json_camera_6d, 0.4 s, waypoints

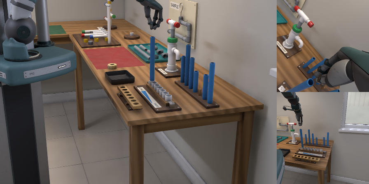R 63 -289 1698, 0 94 34, 90 -15 42, 0, tips 15 43 125, 24 51 126, 6 52 125. Base. Camera 1408, 0 -94 -34
{"arm": {"position": [0.063, -0.289, 1.698], "rotation": [-0.444, -0.306, 0.842, 0.896, -0.150, 0.418], "gripper": 0.000, "thumb": [0.015, 0.043, 0.125], "index": [0.024, 0.051, 0.126], "middle": [0.006, 0.052, 0.125]}, "base": [0.000, 0.000, 0.000]}

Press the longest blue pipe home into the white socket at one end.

{"arm": {"position": [0.063, -0.277, 1.703], "rotation": [-0.448, -0.302, 0.841, 0.894, -0.150, 0.422], "gripper": 0.000, "thumb": [0.015, 0.046, 0.123], "index": [0.024, 0.049, 0.125], "middle": [0.006, 0.051, 0.124]}, "base": [0.000, 0.000, 0.000]}
